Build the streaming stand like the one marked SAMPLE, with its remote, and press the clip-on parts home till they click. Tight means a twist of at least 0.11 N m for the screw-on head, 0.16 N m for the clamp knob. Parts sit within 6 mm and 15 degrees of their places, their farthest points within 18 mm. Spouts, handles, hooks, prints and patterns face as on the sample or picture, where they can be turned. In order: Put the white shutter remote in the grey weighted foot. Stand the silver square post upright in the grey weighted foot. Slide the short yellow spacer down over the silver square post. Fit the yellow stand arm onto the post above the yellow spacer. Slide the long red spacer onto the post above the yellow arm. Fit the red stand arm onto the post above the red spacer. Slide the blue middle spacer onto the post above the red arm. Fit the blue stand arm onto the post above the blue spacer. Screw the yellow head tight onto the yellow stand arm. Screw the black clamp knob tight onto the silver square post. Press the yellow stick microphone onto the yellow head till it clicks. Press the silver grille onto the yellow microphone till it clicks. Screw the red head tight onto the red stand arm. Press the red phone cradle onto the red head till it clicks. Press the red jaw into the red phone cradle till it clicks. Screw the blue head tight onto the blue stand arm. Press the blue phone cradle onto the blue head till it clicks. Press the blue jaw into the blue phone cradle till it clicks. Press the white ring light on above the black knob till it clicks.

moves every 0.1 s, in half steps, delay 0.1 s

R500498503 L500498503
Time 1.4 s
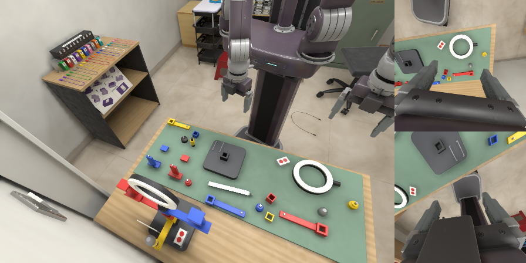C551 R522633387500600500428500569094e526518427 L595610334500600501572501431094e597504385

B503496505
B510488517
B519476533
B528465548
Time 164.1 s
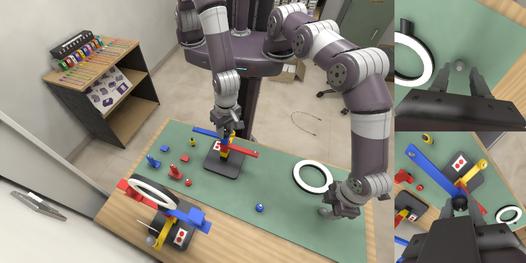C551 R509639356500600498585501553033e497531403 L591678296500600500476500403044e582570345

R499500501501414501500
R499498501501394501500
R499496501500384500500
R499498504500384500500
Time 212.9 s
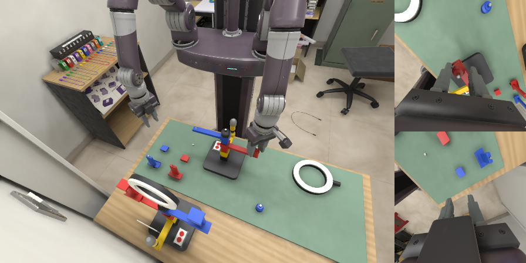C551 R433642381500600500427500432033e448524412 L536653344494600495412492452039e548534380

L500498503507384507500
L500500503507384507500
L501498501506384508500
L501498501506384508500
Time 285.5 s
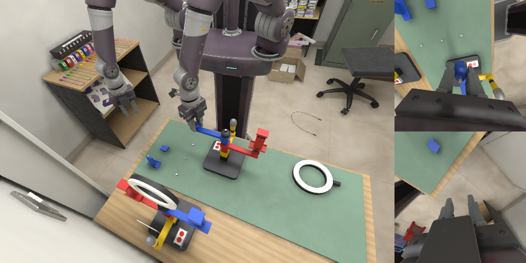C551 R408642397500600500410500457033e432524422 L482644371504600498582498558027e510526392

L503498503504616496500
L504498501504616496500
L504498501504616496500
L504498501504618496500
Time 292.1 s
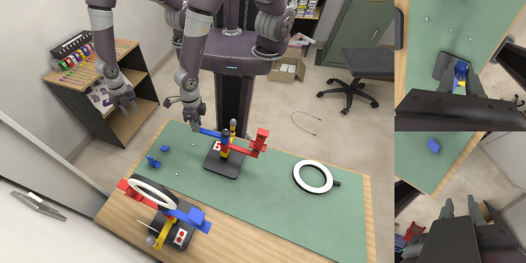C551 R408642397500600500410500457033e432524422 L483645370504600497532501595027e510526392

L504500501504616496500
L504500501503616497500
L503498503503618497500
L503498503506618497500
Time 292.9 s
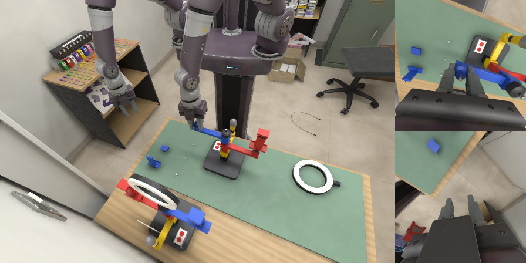C551 R408642397500600500410500457033e432524422 L482645371503600497591496458027e510526392

L507500501504618496500
L507500501503618494500
L507500501503616494500
L507500501503616494500
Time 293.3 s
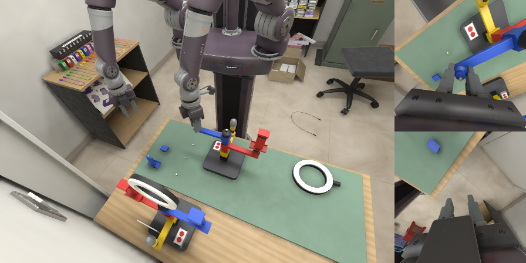C551 R408642397500600500410501457033e432524422 L482645371502600498529497404027e510526392

L508500500504616496500
L508500500504618496500
L508500500503618494500
L508500500503616494500
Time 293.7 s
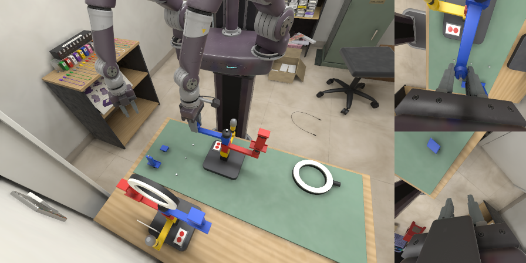C551 R408642397500600500410501457033e432524422 L482645371503600498449500414027e509526392

L508500500504616496500
L506500500503616497500
L506500500503618497500
L506500500503616497500
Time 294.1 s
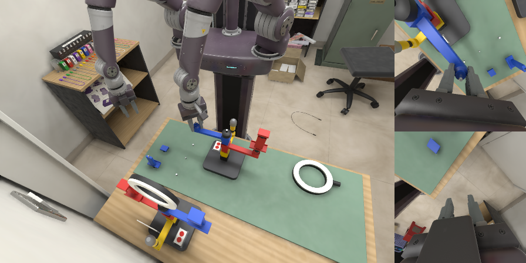C551 R408642397500600500410500457033e432524422 L482645371503600498402503480027e509526392

L506500500503606497500
L506498500503592497500
L503498500501556499500
L503498500500522500500
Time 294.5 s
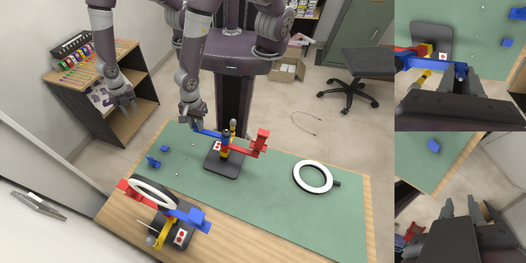C551 R408642397500600500410500457033e432524422 L482645371504600498416504553027e509526392

hold
hold
L504500501499482499512
L504500501497458500500
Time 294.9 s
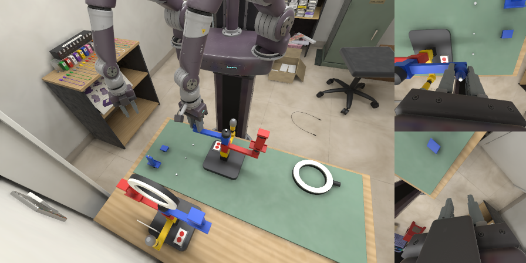C551 R408642397500600500410500457033e432524422 L482645371503600498421504561027e509526392

L503498500497426503500
L501498501497402503500
L501498501497388503500
L501498501496386502500
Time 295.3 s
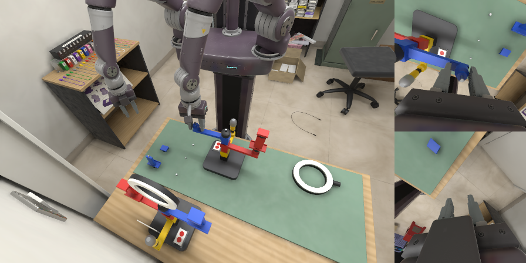C551 R408642397500600500410500457033e432524422 L483645371504600498402504518039e509526392

L503498500494386503500
L503498500496386504500
L503498500496384504500
L503498503497384503500
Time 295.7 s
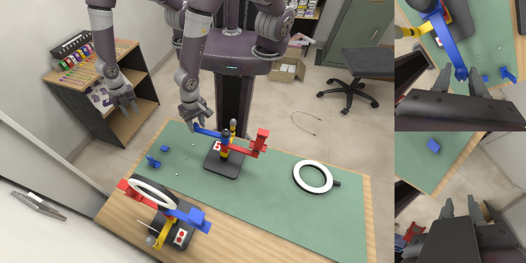C551 R408642397500600500410500457033e432524422 L482645370503600498419502441039e509526392

L503500503497386503500
L501500501496386504500
L503498500494384503500
L503498500497384503500
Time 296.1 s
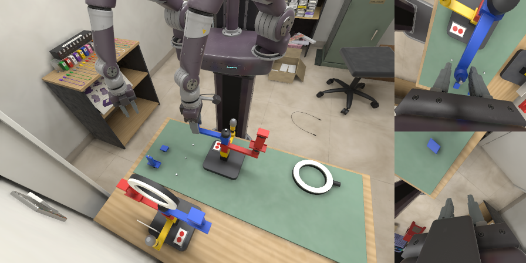C551 R408642397500600500410500457033e432524422 L482645371503600498489498401039e510526392

L503498500497386503500
L503498503496386504500
L503498503496386504500
L501498501496384504500
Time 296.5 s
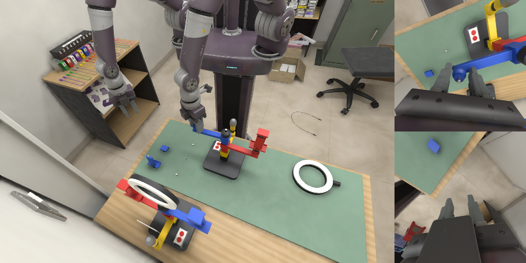C551 R408642397500600500410500457033e432524422 L482645371503600498566496425039e510526392

L503498500497384503500
L503498500497386503500
L503500500497386503500
L503500503494386503500
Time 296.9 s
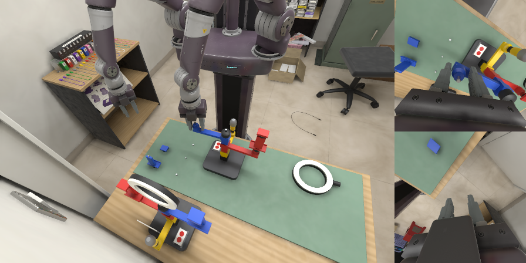C551 R408642397500600500410500457033e432524422 L482645370503600498600497497039e510527392

L503498503494386503500
L501496501496386504500
L503498500496384504500
L503498500496384504500
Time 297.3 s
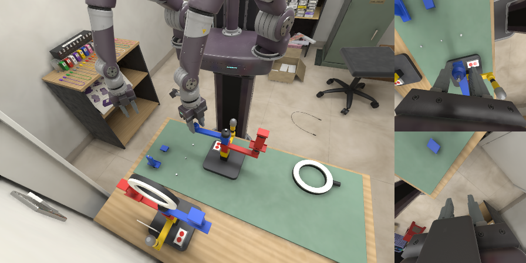C551 R408642397500600500410500457033e432524422 L482645371504600498570499571039e510527393

L503498500496386504500
L503498503497390503500
L503500503497412503500
L501500501499446501461
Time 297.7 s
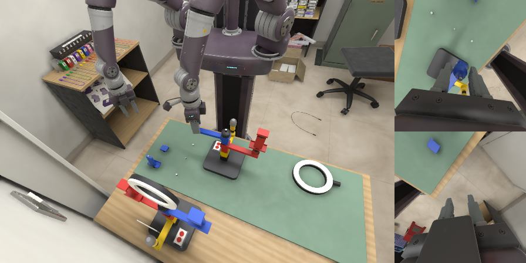C551 R408642397500600500410500457033e432524422 L482645370504600498506502600039e511527393

L503498500500506500500
L503498500501562499500
L501498501503598497500
L501498501503612497500
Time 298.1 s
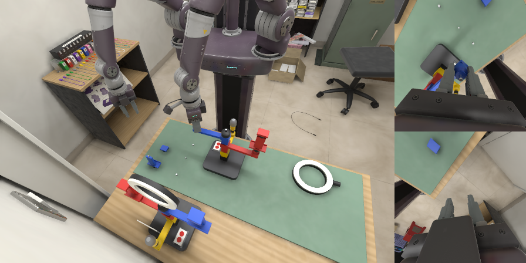C551 R408642397500600500410500457033e432524422 L483645370504600498493502600027e511527393

L501498501503616497500
L504498501503616497500
L504500501504616496500
L503500503506616497500
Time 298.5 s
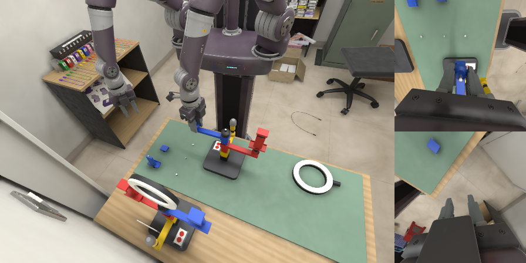C551 R408642397500600500410500457033e432524422 L482645370504600497568500573027e510527393

L501500501506618497500
L503500500506618497500
L504500501504616496500
L504500501504616496500
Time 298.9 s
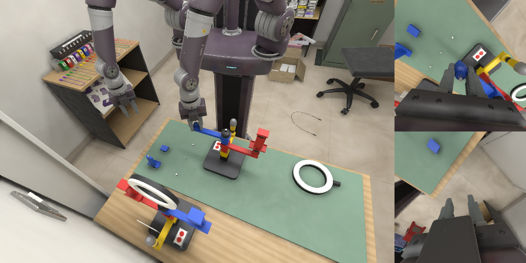C551 R408642397500600500410500457033e432524422 L482645370504600497600496498027e510527393

L504500501506616497500
L504500501506618497500
L506500503506618497500
L506500503504616496500
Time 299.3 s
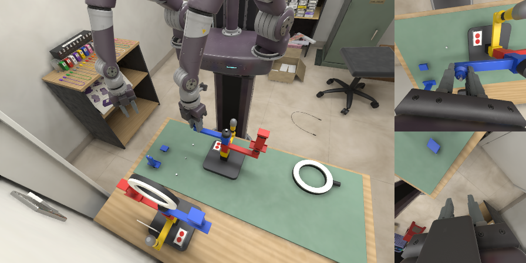C551 R408642397500600500410501457033e432524422 L482645370503600498566496425027e510527392

L507500501504616496500
L507500501504616496500
L507500501504616496500
L508500500504618496500
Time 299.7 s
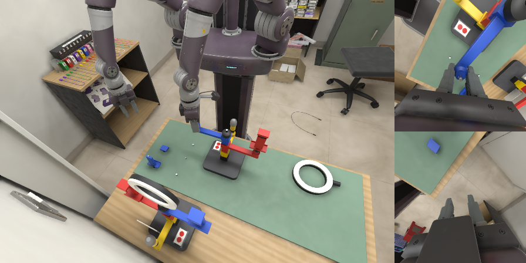C551 R408642397500600500410501457033e432524422 L482645371503600498488498401027e510526392

L507500498504618496500
L507500498504616496500
L506500500503616497500
L507500501503616497500
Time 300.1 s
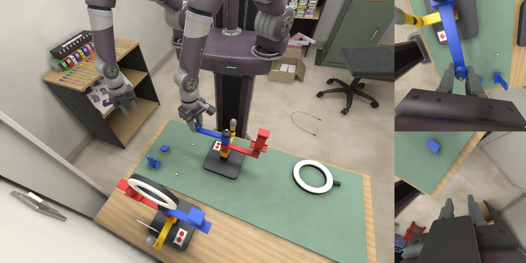C551 R408642397500600500410500457033e432524422 L482645371503600499418502442027e510527392

L506500500501618496500
L506500500501616496500
L506500500503606497500
L506498500503592497500
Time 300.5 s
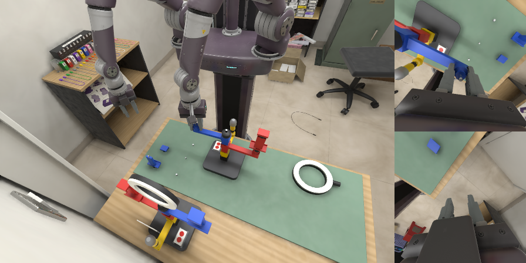C551 R408642397500600500410500457033e432524422 L482645371503600498402504522027e510527392

L504498498501556499500
L503498500500522497500
hold
hold
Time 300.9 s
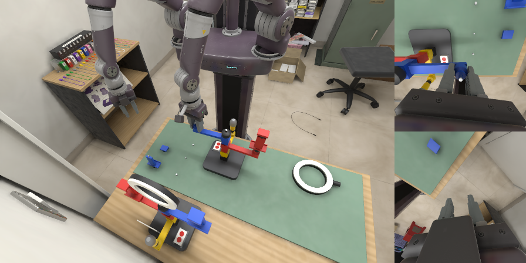C551 R408642397500600500410500457033e432524422 L482645371504600498421504561027e509527392

L503498500499482501512
L504498501499458501500
L504498501496426502500
L503498500496400502500
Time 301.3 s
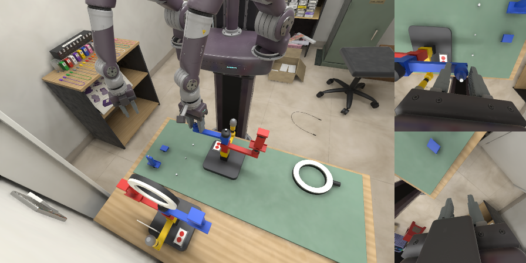C551 R408642397500600500410500457033e432524422 L483645371503600498414504550039e510526392

L501498501497388503500
L503498500497384503500
L503498500494384503500
L503498500494384503500
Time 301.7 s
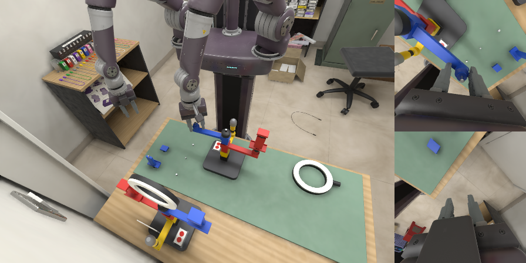C551 R408642397500600500410500457033e432524422 L483645371504600499403503477039e510527392

Re501502501 L501498501496384504500e496498496
L501500501497384503500
L501500501497384503500
L504498501496386504500
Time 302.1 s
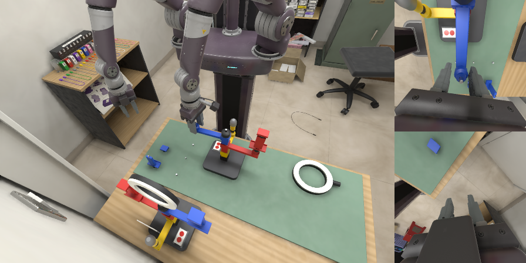C551 R408642397500600500410500457033e432525422 L482645371503600498452500412039e509526392

L504498501496386504500
L503498503497384503500
L501498501497384503500
L501498501494384503500
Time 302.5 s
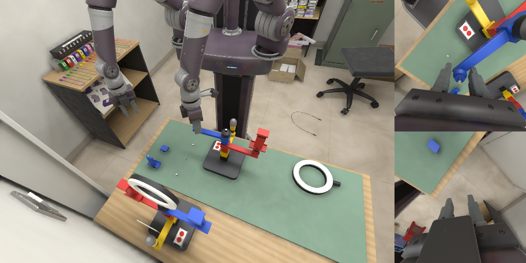C551 R408642397500600500410500457033e432525422 L483645371503600498532497405039e510526392

L503498500494384503500
L503498500496384504500
L503498500496384504500
L501500501496384504500
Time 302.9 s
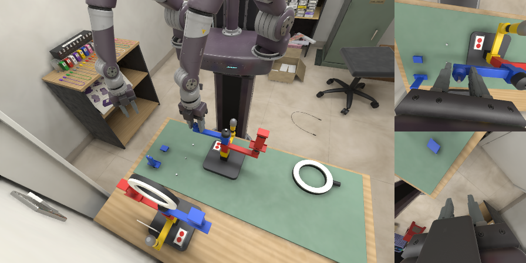C551 R408642397500600500410500457033e432525422 L482645371504600497591496460039e510527392

L503500503497386503500
L503498503497390503500
L503498500497412503500
L503498500497444503483
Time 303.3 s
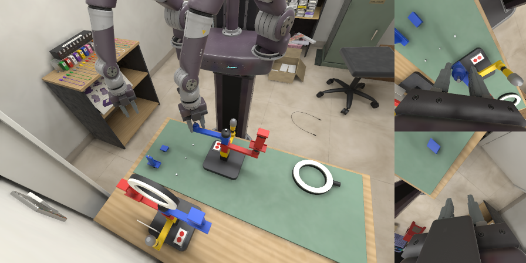C551 R408642397500600500410500457033e432525422 L483645371504600498595497530039e510527392

L503498500499488501500
L503498503500528500500
L504498501503570497500
L504498501503600497500
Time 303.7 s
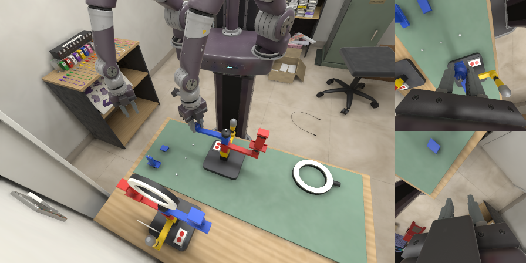C551 R408642397500600500410500457033e432525422 L482645371503600497585498553027e510527393

L504500501504614496500
L504500501504614496500
L504500501506614497500
L504500501506614497500
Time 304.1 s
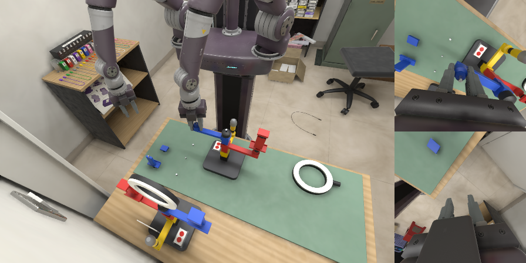C551 R408642397500600500410500457033e432525422 L482645371504600497598496480027e510527393

L504500501504616496500
L504500501503616497500
L504500501503614497500
L506500500504614496500
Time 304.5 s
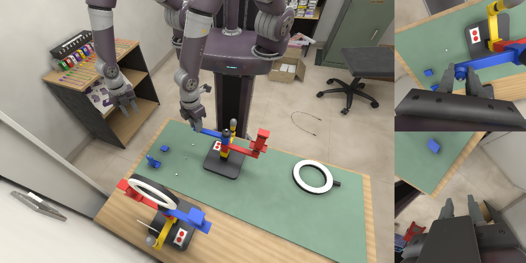C551 R408642397500600500410500457033e432525422 L482645371503600498551496414027e510527392

L506500500504616496500
L506500500504616496500
L506500500504614496500
L506500500503614497500
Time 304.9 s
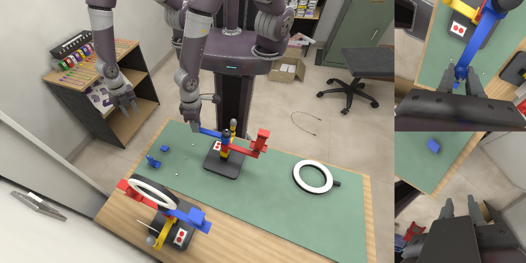C551 R408642397500600500410501457033e432525422 L482645371503600498472499404027e510527392

L506500500503616497500
L504500501503612497500
L503500500503590497500
L503500500501562499500
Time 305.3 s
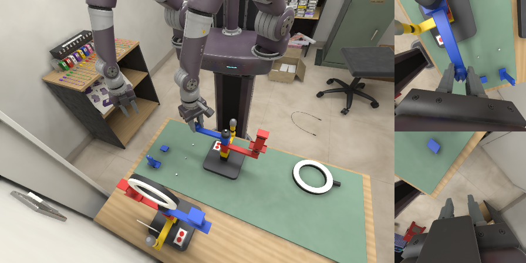C551 R408642397500600500410500457033e432525422 L483645371504600498412502453028e509527392

L503500500501532499500
L503498500500512500500
hold
hold
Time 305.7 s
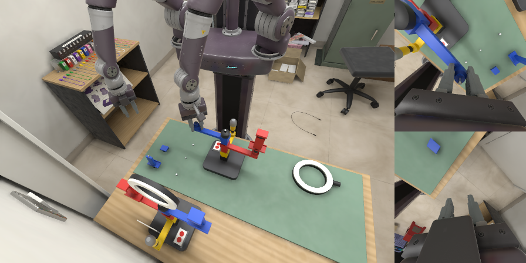C551 R408642397500600500410500457033e432525422 L482645371504600498402503480028e509527392

R512506481500510500512 L503500500500502500512
R523516455500524500500 L503496500
R536528424500538503500 L503478500
R543538401500550503500 L503456500
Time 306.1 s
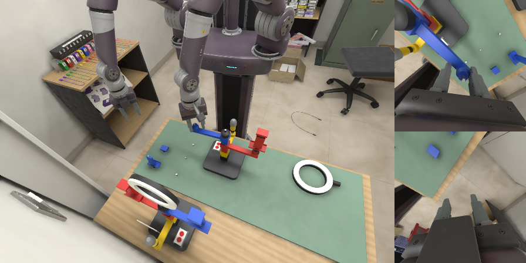C551 R410644392501600500407501464045e433527419 L483645371504600498402503481039e509526392

R550544388499560501500 L507438498500498500500
R553546385497564500500 L517428497500494500500
R552544387497566500500 L542422487500486500500
R549540392497562500500 L568420474501478501500
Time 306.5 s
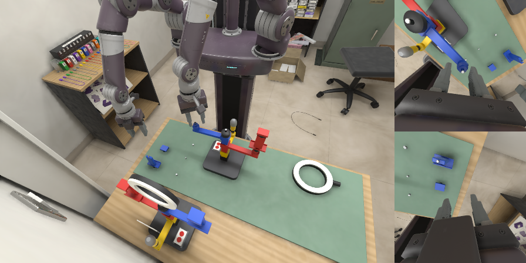C551 R419653370500600501400500504045e439539405 L484634370503600498402503479039e515519395

R540532414497550500500 L595432463501468501500
R528522441497536500500 L612452457500462500500
R515510470497520500500 L620472454501456499500
L622486452501454499500
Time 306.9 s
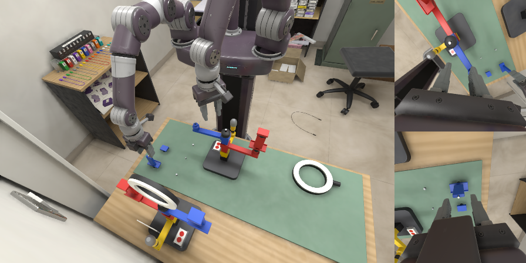C551 R427660353500600501407500537045e445552396 L498621364502600499407501463039e530508396

L623494451500452500500
L623498451499452499500
L624500452499450499500
L624502452499450499500
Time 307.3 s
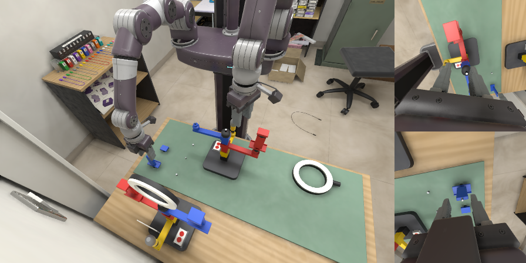C551 R428661351500600500409500542045e445552395 L525619352501600500427501432039e543506392

L623506451499452499500
L620516451499454499500
L615536454499458499500
L605558458499462499500
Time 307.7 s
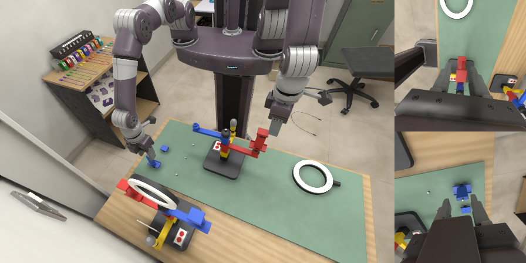C551 R428661351500600500409500542045e445552395 L550620342500600500453500412039e554508386

L588578465499470499500
L570588472499476499500
L548576481499484499500
L528554491499490499500
